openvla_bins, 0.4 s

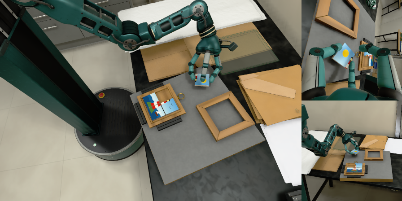R 202 -88 707, -13 97 19, -96 -8 -27, 56, tips 0 -37 153, 26 15 150, -35 20 152. Base. Camera 696, -13 -47 -87

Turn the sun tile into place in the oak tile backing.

122 128 125 126 119 112 70 128 128 128 128 128 128 128 128 128 128 128 128
